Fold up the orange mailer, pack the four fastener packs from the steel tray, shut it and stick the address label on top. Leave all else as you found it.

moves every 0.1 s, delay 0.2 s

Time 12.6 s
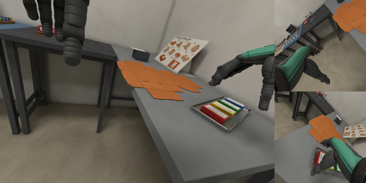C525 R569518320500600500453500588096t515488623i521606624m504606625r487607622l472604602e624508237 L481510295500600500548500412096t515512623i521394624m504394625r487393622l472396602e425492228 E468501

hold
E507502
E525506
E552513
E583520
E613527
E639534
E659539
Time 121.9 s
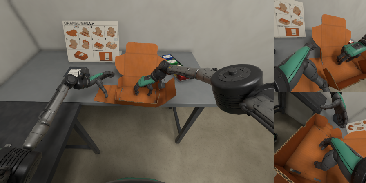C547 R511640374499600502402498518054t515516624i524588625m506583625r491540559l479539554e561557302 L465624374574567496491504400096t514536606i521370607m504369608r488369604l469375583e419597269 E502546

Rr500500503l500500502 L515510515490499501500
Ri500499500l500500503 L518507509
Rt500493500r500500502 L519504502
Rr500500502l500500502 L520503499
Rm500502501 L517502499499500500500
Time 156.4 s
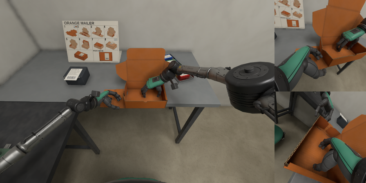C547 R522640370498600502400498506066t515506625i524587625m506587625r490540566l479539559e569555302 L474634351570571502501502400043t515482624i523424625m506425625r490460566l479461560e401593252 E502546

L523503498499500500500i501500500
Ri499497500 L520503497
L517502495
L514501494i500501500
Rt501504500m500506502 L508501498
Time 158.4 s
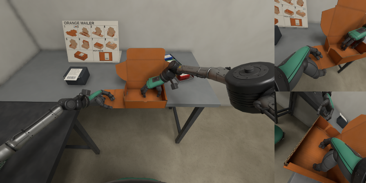C547 R522640370498600502400498506066t515506624i523586626m506590625r490540566l479539559e569555302 L465635352570571500500500400043t515482624i524425625m506425625r490460566l479461560e396589252 E502546

L501501502e528526487
Ri501504500m499499501 Le532525488
Le535524490
Rm499498501 L499501503e537521491
Rt499503500 Le539519494
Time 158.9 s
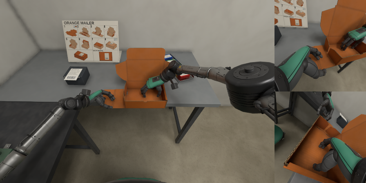C547 R522640370498600502400498506066t515506624i523586625m506590625r490540566l479539559e569555302 L465635352571571500500500400043t515482624i524425625m506425625r490460566l479461560e406598248 E502546

Ri501505499m499497501 Le541517496
Le542515498
Rm499497501 Le533510499
Ri500499501m499497502 L500501502
Rt499505501i500497501
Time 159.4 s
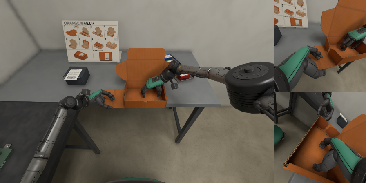C547 R522640370498600502400498506069t515505624i524590625m506589625r490540566l479539559e569555302 L465635352571571499500500400043t515482624i524425625m506425625r490460566l479461560e426607245 E502546

hold
Rt499506501i499497500
Rt500506500i499498500m500498500
Rt500512500i499495500m500495500r500500498l500500499 L500501501502501502500t500504500i500495500m500495500
Rt501520499i499492500m500491499r500500497l501500497 L499501498506504507500t500510500i500489500m500490500
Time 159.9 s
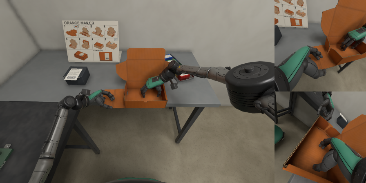C547 R522640370498600502400498506068t515505625i524589625m506587625r490540566l479539559e569555302 L465635352571571499500500400043t515482624i524425625m506425625r490460566l479461560e430608245 E502546

Rt501522498i499490500m500489499 L498501495510506512500t500515500i500485500m500485500
Rt501519498m500493499r500500497l501501497 L498501494512507514500t500517500i500483500m500483500
Rt501509499i500492500m500501500r500500497l501500498 L497500494512507514500t500518500i500483500m500482500
Rt500499501i500494501m500505501l500500498 L497501493512507514500t500516499m500484500
Rt500496501i500496500m500505501r500500497l500500498 L498500493512507513500i500493499
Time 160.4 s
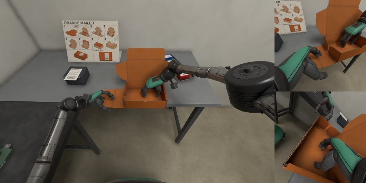C547 R522640370499600502400499506051t515517624i524588625m506578624r490540562l479539556e568555302 L464635350561579504492511401072t515496624i524409625m506410626r490460566l479461560e427608241 E502546

Rt500494501m500504501l500501498 L498501493512507514500i500496499
Rt500493500i500498500r500501499 L498501493512507514500
Rt500493501m500503501l500501500 L497501493512507514500
Rt500492501i500499501r499501502l500500502 L497501493511508513500e493497486
Rm500504501r499500503 L497502493511508514500e493496487
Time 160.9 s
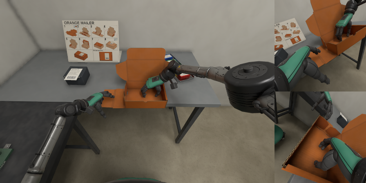C547 R522640370499600501400499506053t515517624i524587625m506582625r490540559l479540553e568555302 L461636346541590517476528407096t515512623i524395624m506394626r490460566l479461560e423607234 E502546

Rl500499503 L498502493512507514500
Rt500491500r500500502 L498502493512507514500
Rr500500502 L498502493512507513500
Ri500501500m500503500l501500501 L497502493512507513500
L497502492512507513500
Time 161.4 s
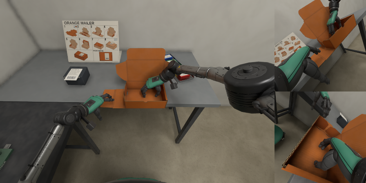C547 R522640370499600502400498506053t515517624i524586625m506583625r490541562l478540556e568555302 L459637343523592530458538417096t515512623i524394624m506394626r490460566l479461560e419605227 E502546

Rr500500501 L497503492511507514500
Rl500500501 L497506492511507514500
Ri500499500r500500501 L498510491510508515500
L498518489508508515500
L498528488504507513500
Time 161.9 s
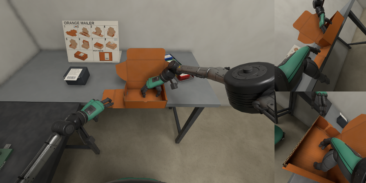C547 R522640370498600502400498506059t515512624i524588625m506585625r490540564l479540557e568555302 L457637339506588548439541432096t515512623i524394624m506394626r490460566l479461560e412601221 E502546

L499535493501505510500
L500534503500503507500
L501529514500501504500
L500522520
L500515522500500501500e503506522
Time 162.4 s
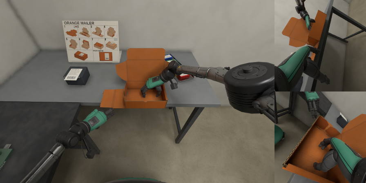C547 R522640370499600502400498507061t515510624i524588625m506585625r490541564l478540558e568555302 L455649334494583556424532444096t515512623i524394624m506394626r490460566l479461560e408599220 E502546

L499510522500501501500e502504521
L500506519e501503519
L500502513m499499499
hold
hold
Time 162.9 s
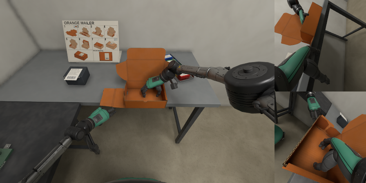C547 R522640370499600502400498507061t515510624i524588625m506585625r490541564l478540558e568555302 L455658343492582556422530445096t515512623i524395624m507394626r490460566l479461560e409601230 E502546

hold
Lm498498499
L501497503499501500500t500491502i500504501m499504500
L502489504500503500500t500486501i500510501m499510500
L503480506501505499500t500485501i500512501m500512500
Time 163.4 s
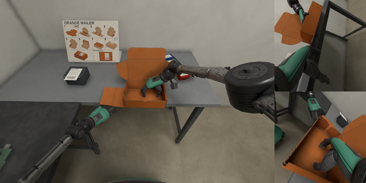C547 R522640371499600502400498507061t516510624i523587625m506585625r490541564l478540558e568555302 L455658345492582557422531445096t515512623i524395624m507395625r490460566l479461560e409601231 E502546

L503476506501506499500t500489500i500511500m500511500
L503475507502508499500t500489500i500511500m499512500
L504475508503510499500t500489500i500511500m499512500
L505477509504512499500t500495500i500510500m499505500e467467530
L504481509503512499500t500497500i500504500m499503500e470464533
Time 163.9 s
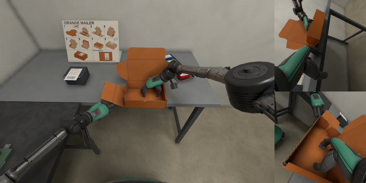C547 R522640371499600502400498507061t516510624i523587625m506585625r490541564l478540558e568555302 L456649346498580559417532454067t515494625i524411626m508413626r490460566l479461560e400595236 E502546

L503485509503511500500t500501500m499501500e477468530
L503486511502511501500t501487498i499505499m499507498r500500498l500500499e490484520
L507484514503513500500t502473495i499513498m499512497r500500497l501500497e504502510
L510482516502514499500t502470493i499516498m499511497r500500497e511510509
L512482517501513499500t499509501i501497500m499491502r500500502l500500501
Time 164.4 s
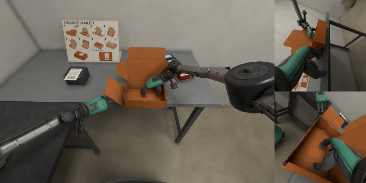C547 R522640371499600502400498507061t516510624i523587625m506585625r490541564l478540558e568555302 L459640350511576563409533476042t516481624i523422625m507427624r490460565l479461559e388581249 E502546

L513483518499512500500i501491501m499484503r500500502l500500502
L513484518498512501500m499482503
L513484517497511502500m499489501r500500501
L513485515496509503500
L513483514496507504500
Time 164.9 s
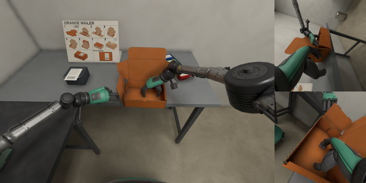C547 R522640371499600502400498507062t515510624i523587625m506586625r490541564l478540558e568555301 L465631358525576560406533497049t515484624i524422625m506418626r490460565l479461559e394585256 E502546

L512483514497506505500m500500499
L511483514498505505500m500502499
L513484513498504505500m500502499
L513485511499503504500m501502500
L514485511499501504500m501502500
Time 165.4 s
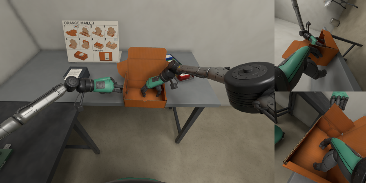C547 R522640371499600502400498507062t515510624i523587625m506586625r490541564l478540558e568555301 L471623364526580554404527507051t515485624i524422625m506417625r490460566l479461559e397582268 E502546

L516488509499500504500m501502501
L519490508500499505500
L521497505500499506500
L522503504500498507500
L522509502500497508500m499498500
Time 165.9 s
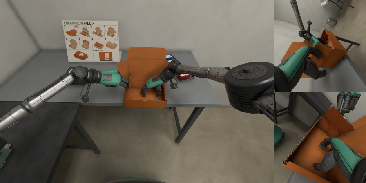C547 R522640371499600502400498507062t515510624i523587625m506586625r490541564l478540558e568555301 L478616368520583553402519507048t515485624i524423625m507422625r490460566l479461559e401579275 E502546

L521512502500497508500i500494501m499500500
L518515501499497508500i500492501
L514517500499498507500i500491501e510500508
L510518500500498506500i501492501e508501506
L507516500500498506500i501494501
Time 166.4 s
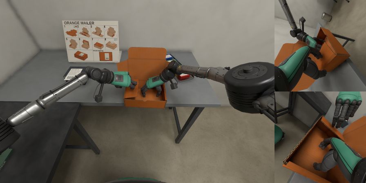C547 R522640371499600502400498507062t515510624i523587625m506586625r490541564l478540558e568555302 L487621368506585553400506503048t515485624i523424625m506421626r490460566l479461559e406579281 E502546

L505516500500499505500
L504514501500499505500i501499500
L502512501i501501500
L501506501500500502500
Li501502500
